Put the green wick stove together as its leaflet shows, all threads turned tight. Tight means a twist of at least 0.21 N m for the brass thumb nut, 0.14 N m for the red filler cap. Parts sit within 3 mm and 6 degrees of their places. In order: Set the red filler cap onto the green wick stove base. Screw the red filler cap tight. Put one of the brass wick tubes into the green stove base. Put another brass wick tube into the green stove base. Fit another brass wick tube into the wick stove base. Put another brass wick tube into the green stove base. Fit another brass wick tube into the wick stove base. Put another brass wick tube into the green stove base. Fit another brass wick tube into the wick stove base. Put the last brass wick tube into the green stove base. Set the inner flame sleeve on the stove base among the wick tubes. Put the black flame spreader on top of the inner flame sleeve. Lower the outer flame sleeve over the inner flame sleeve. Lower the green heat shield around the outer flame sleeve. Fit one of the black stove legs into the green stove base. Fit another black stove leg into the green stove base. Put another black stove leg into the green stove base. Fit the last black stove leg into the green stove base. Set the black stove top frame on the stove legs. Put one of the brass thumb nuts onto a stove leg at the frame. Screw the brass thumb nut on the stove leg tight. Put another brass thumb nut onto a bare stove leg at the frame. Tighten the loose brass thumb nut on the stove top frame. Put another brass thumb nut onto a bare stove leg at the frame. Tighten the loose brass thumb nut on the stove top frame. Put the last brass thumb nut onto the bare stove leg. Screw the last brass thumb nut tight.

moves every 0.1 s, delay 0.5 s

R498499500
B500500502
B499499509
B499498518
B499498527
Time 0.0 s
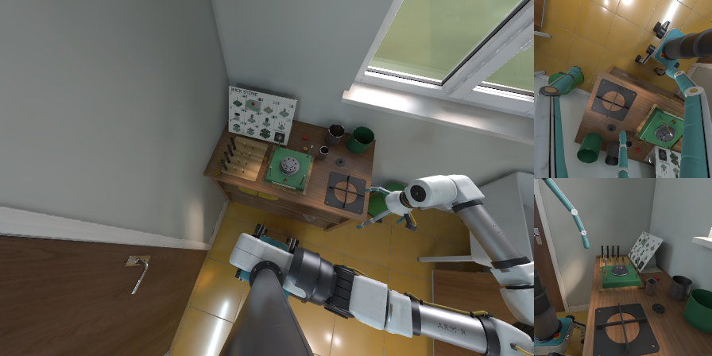C568 R613698293500600500407500538175t500404700i583548700m417548700e638614208

B498497535
B497496543
B497495551
B497495558
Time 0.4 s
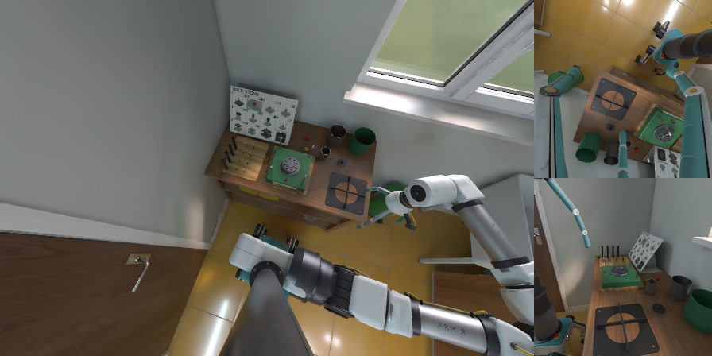C568 R613698293500600500407500538175t500404700i583548700m417548700e638614209

B497494564
B496494569
B496493574
B496493578
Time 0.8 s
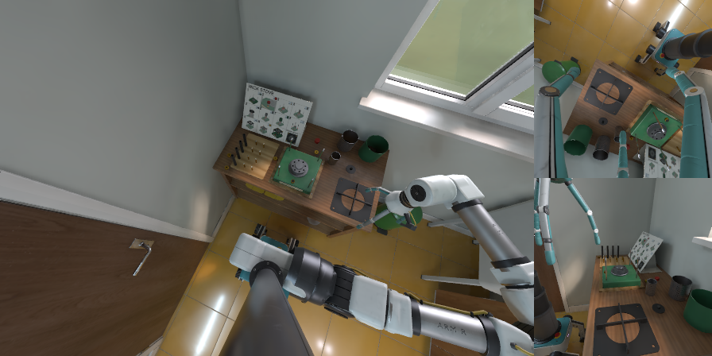C568 R614698293500600500407500538175t500404700i583548700m417548700e637613206

B496492581
B496492583
B496492584
B496493583
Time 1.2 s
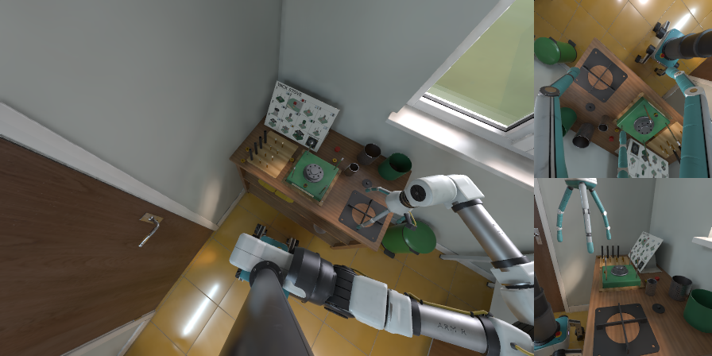C568 R613698293500600500407500538175t500404700i583548700m417548700e636613205

B495493582
B495493580
B496493577
B497493573
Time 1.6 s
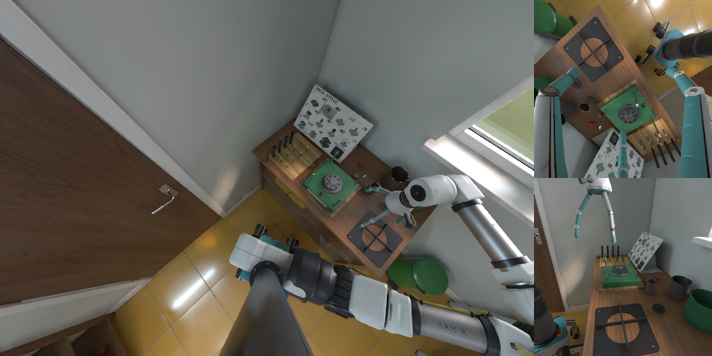C568 R613698293500600500407500538175t500404700i583548700m417548700e636613205

B496493568
B496494563
B497495557
B498496549
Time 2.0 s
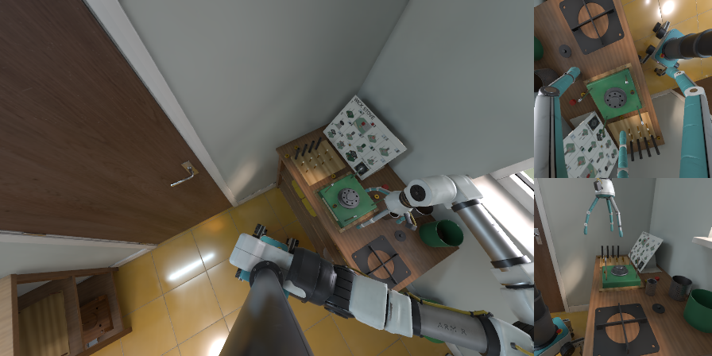C568 R613698293500600500407500538175t500404700i583548700m417548700e636613205

B498496541
B498497533
B498498525
B499499516
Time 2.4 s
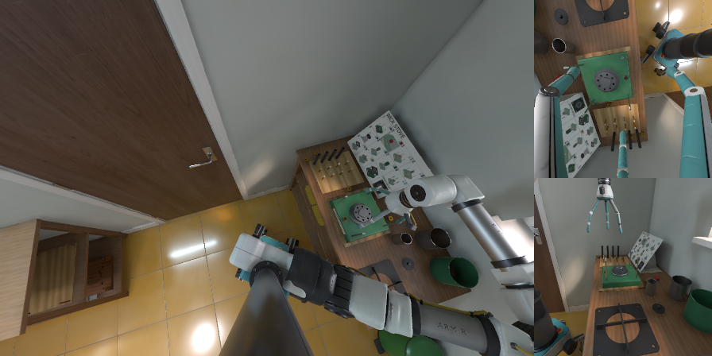C568 R613698293500600500407500538175t500404700i583548700m417548700e637613206

hold
hold
hold
hold
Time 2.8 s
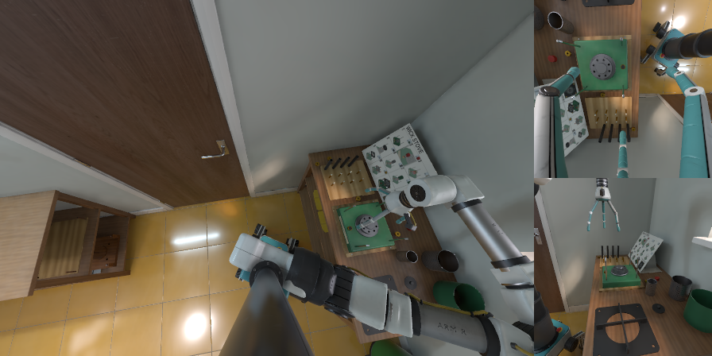C568 R613698293500600500407500538175t500404700i583548700m417548700e637613207

hold
B500500501
B497499509
B491497525
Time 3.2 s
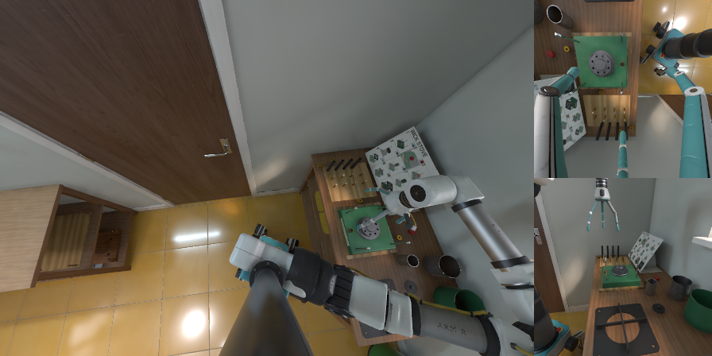C568 R613698293500600500407500538175t500404700i583548700m417548700e638613208

B484495543
B480494556
B478493561
B479493559
B482494550
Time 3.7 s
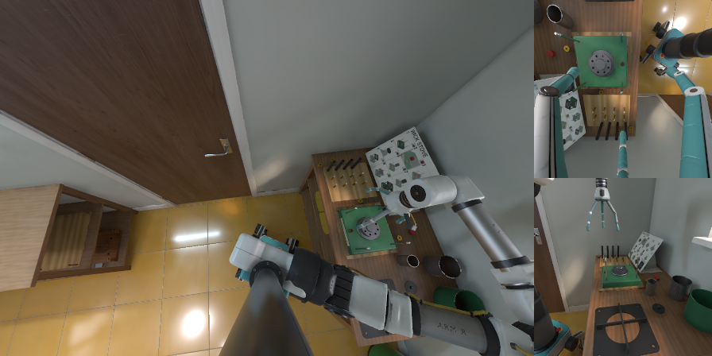C568 R613698293500600500407500538175t500404700i583548700m417548700e638614208

B488496534
B495499515
hold
hold
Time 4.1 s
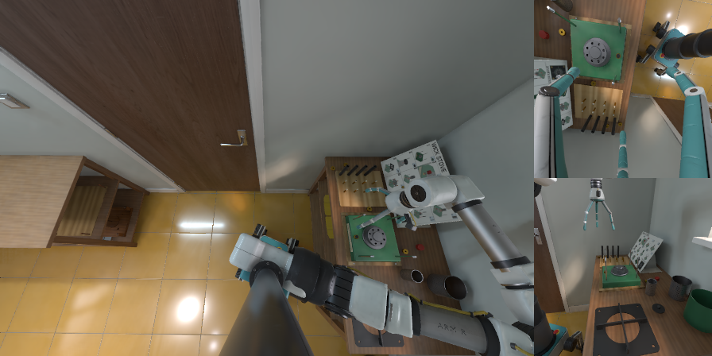C568 R614698293500600500407500538175t500404700i583548700m417548700e639614210

hold
hold
hold
hold
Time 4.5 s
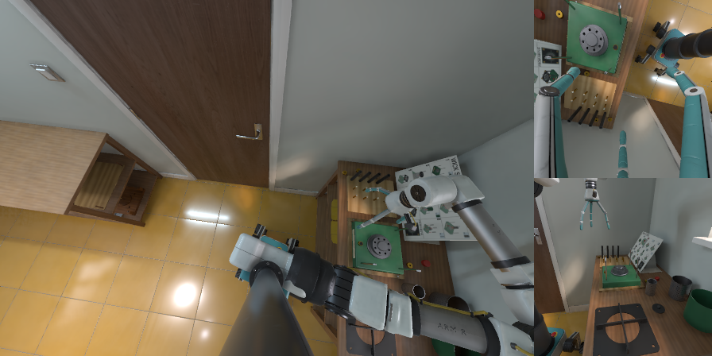C568 R613698293500600500407500538175t500404700i583548700m417548700e638613209

R506494496500498500500t500505500i495497500m505497500
R516490490500496500500t500511500i491495500m509495500
R533489482500493500500t500512500i490494500m510494500
R544491475500491500500t500511500i491495500m509495500
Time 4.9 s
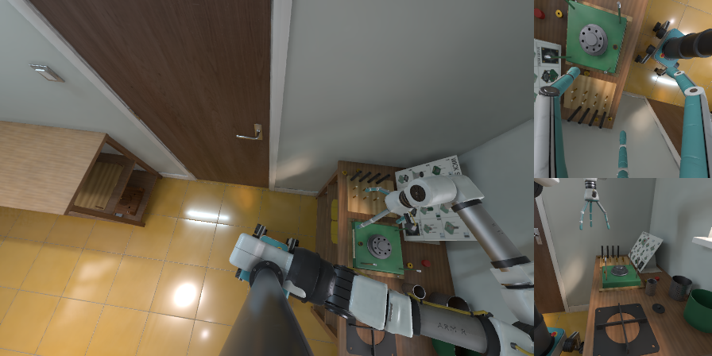C568 R613698293500600500407500538175t500404700i583548700m417548700e638613209

R543495477500491500500t500511500i490495500m510495500e512575475
R534498481500493499500t500511500i491495500m509495500e509566484
R525500487499494499500t500511500i491494500m509494500e504540489
R521499489499495499500t500511500i491494500m509494500e497510488
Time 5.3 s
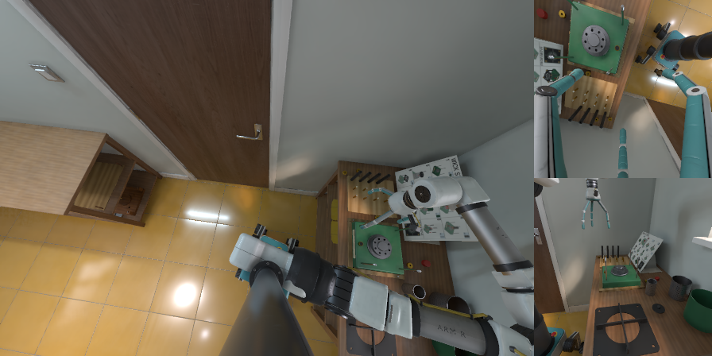C568 R618696290499600500406500535157t500415700i574543700m426543700e639618204

R519499489499495499500t500511500i490495500m510494500e491485485
R524499487499494499500t500511500i490495500m510495500e487472481
R537501480500492499500t500511500i490495500m510495500
R550502474500490499500t500511500i490494500m510494500
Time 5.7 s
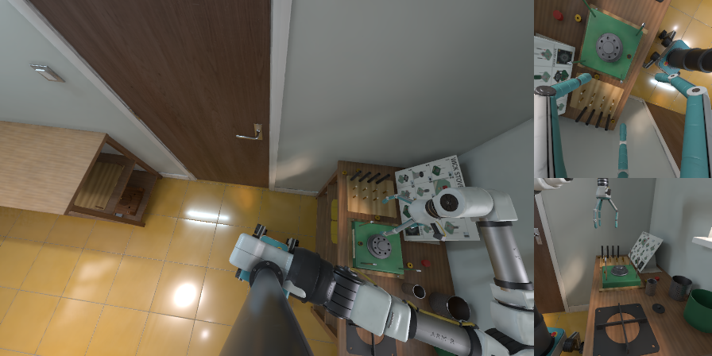C568 R629695285499600501404498527132t500428700i563537700m437537700e641635198

R559505468500489499500t500512500i490494500m510494500
R562508466500488500500t500512500i490494500m510494500
R562511467500488500500t500512500i490494500m510494500
R562514467500487499500t500512500i490494500m511494500
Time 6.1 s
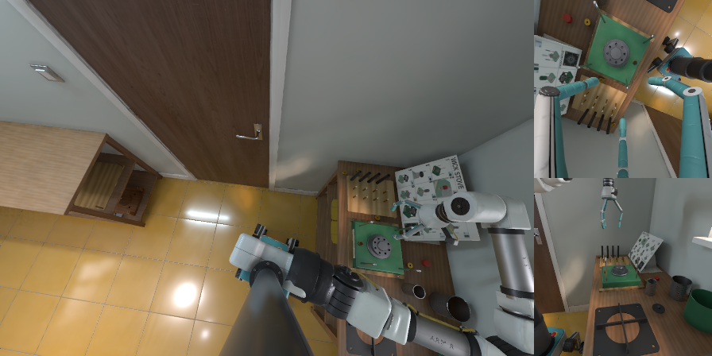C568 R639695280499600500402499520099t500445700i549529700m451528700e638633192

R560517467500487499500t500506500i491494500m509495500
R559521468500487499500t500504500i495497500m505497500
R557526469500487499500t500503499i497499499m503498499
R556530470500488499500t500509498i491495498m509495498
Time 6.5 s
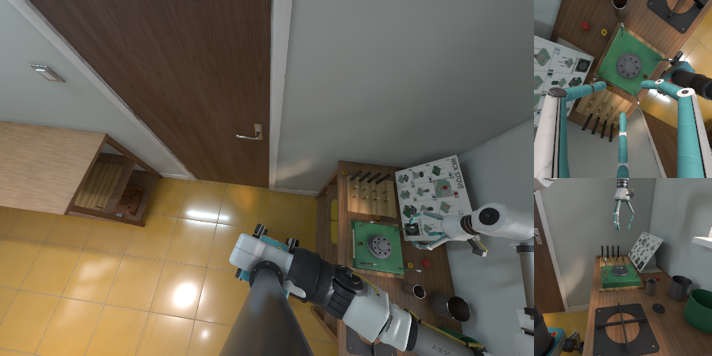C568 R656697272499600500400499509072t500459700i537522700m463522700e634626186

R553535471500488499500t500501500i499499500m501499500
R550539472500489498500m498501501
R546545474500489498500t500496501
R543549476500489498500
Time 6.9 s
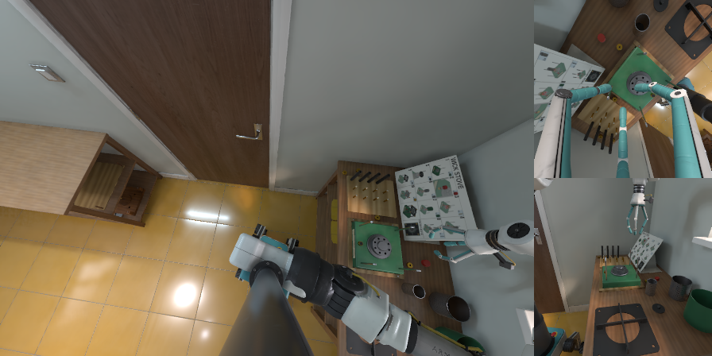C568 R678705261499600500400499493050t500469700i527516700m473516700e633626184

R538554479500490499500
R533558481499490499500
R528562484499491499500
R523564487500492499500
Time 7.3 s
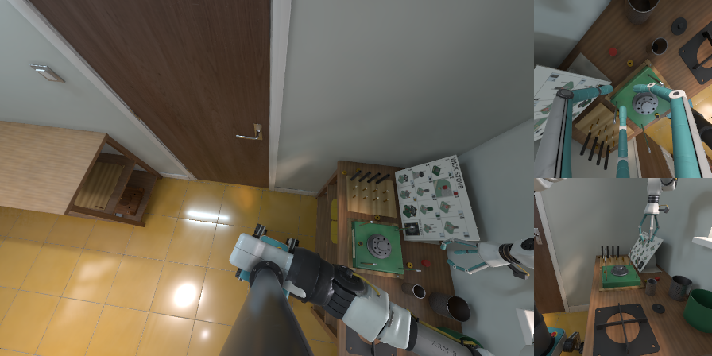C568 R695717252499600500402499480047t500470700i526515699m474515700e635631186

R518566489500492499500
R513567491500493499500
R508565494500494499500
R504559496500495499500
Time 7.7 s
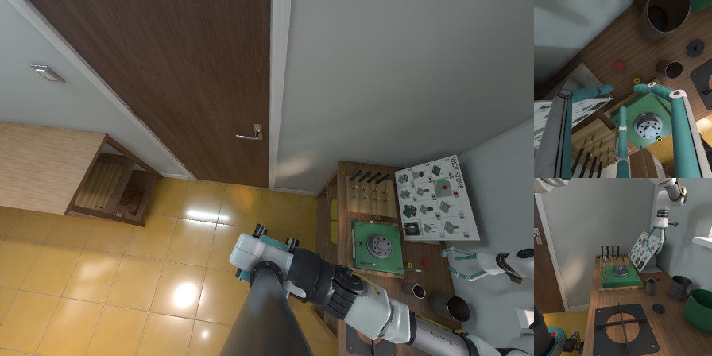C568 R706733247499600500404499471047t500470700i526515700m474515700e638638190

R501547498500496499500
R499533499500497499500
R498518499
hold
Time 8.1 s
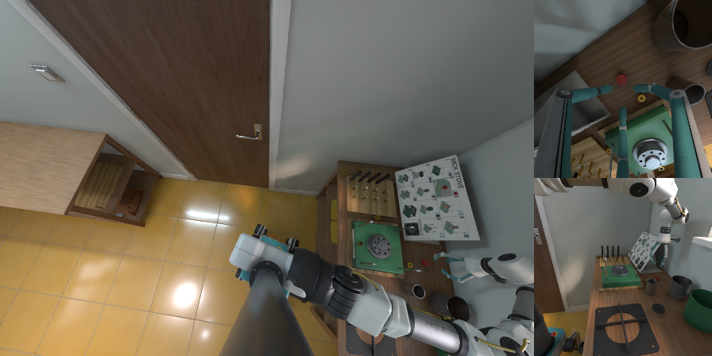C568 R712755244499600500407499462047t500470700i526515700m474515700e641649196

hold
hold
hold
hold
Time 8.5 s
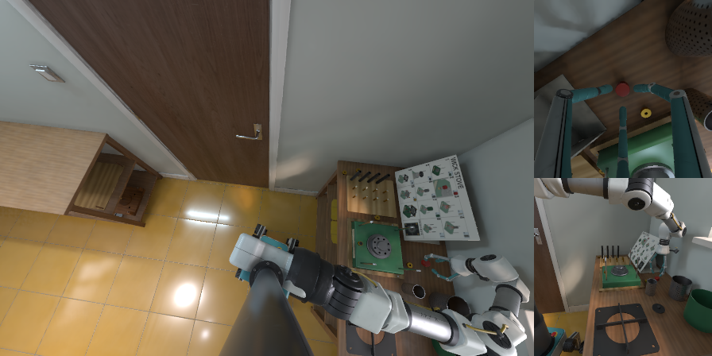C568 R713770243499600500409499458047t500470700i526515700m474515700e642658201

hold
hold
R497496500
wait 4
R498507500
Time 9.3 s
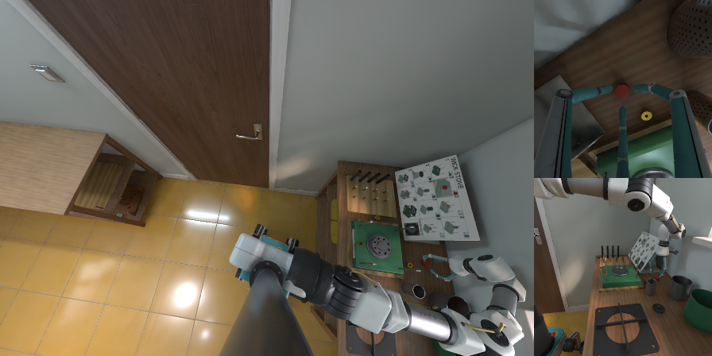C568 R713771243500600500409499458047t500470700i526515700m474515700e642659201

R499516500
R499523500
R499523500t500503500i497499500m503498500
R498516500t500509500i493496500m508496500
Rt500512500i490494500m511494500
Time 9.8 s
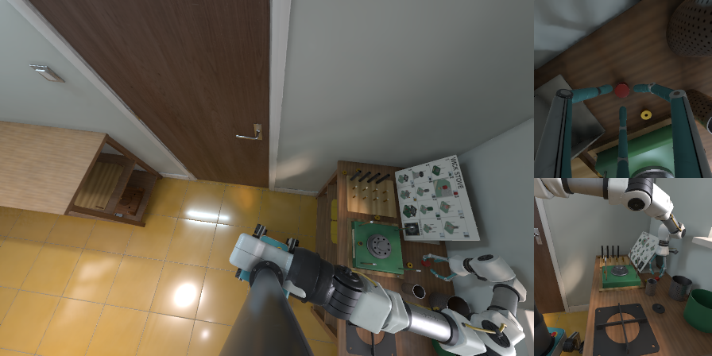C568 R713771243500600500409500458047t500470700i526515700m474515700e643659201

Rt500505498i494496498m507496498
Rt500510496i487492495m513492495
Rt500516495i480489492m520488492
R498497500i480489493m520488493
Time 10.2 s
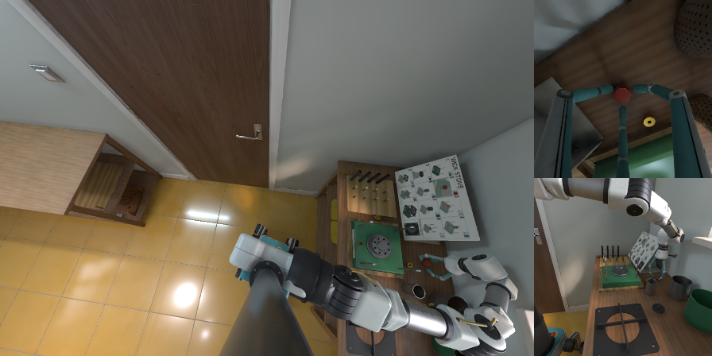C568 R713779243499600500409499458040t500474700i523513700m477513700e643664203

R496488500500498500500t500515496
R492479501500495499500m520488492
R477472503500490499500
R459469505500485500500
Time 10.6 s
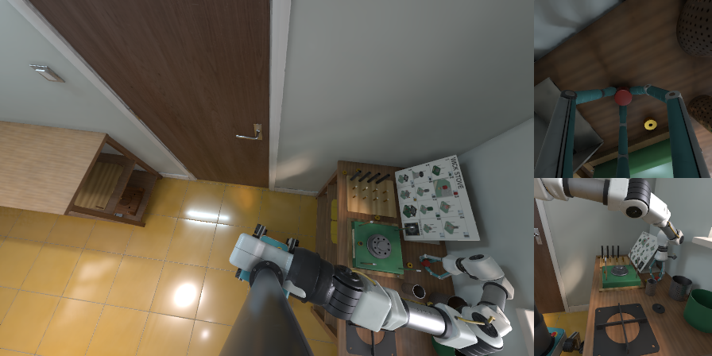C568 R713780243499600500409499458029t500479698i518510698m482510699e643665203

R444468508500480500500
R437467510500474501500e490455476
R439465511500462501500e488458478
R444463512500450501500e488465481
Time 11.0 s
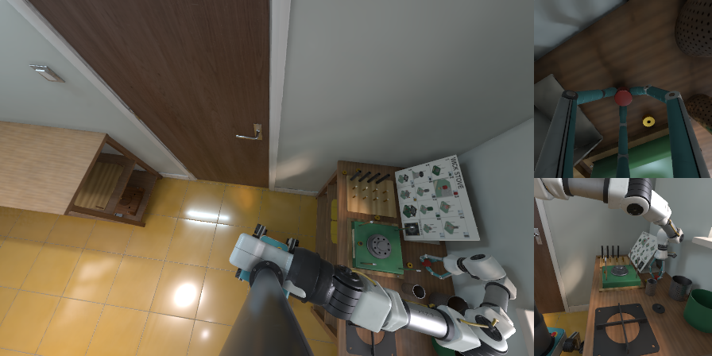C568 R712776243500600500410500455028t500480698i518510698m482511699e642663202

R449465512500442501500
R451470512500438501500
R453476513500437501500
R455480513500437501500
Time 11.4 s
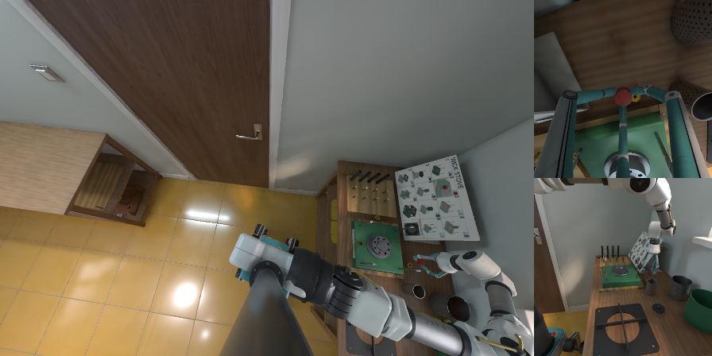C568 R696767246501600499423500436028t500480698i518510698m482511699e640646194

R457483513500437501500
R459486512500437501500
R460488512500436501500
R462490512500436500500
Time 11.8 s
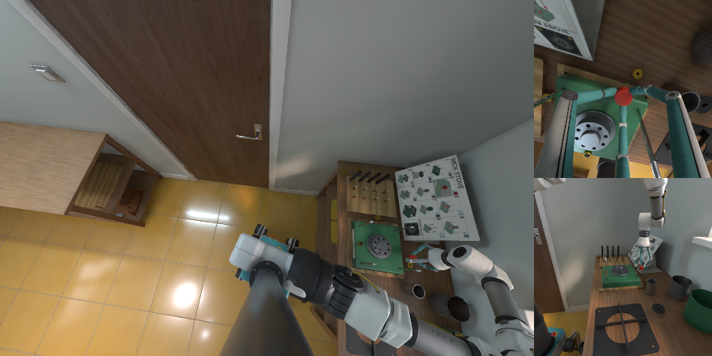C568 R680756250501600500476500403028t500480698i518510698m482511699e637635188

R463492512500436500500e498502496
R463493512500437500500
R463495513500437501500
R463495512500437501500
